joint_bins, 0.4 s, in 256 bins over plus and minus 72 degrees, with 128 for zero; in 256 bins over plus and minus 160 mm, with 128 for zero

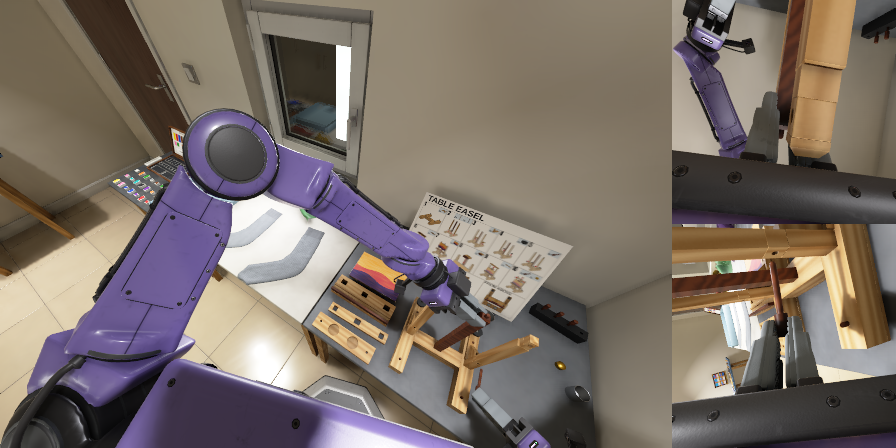R joints 113 60 -33 128 -120 85 -156, 229 -306 120, 69 57 -45, -21 -43 -88, 10. L joints 124 -7 48 100 66 -31 -121, 341 -227 313, -25 -83 -51, 96 -29 1, 15. Torso joints 816. Base. Camera 124 18 788, 63 15 -76, 23 -97 0

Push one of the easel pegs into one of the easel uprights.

127 129 131 126 128 126 127 0 128 128 128 128 128 128 128 1 128 128 128 128
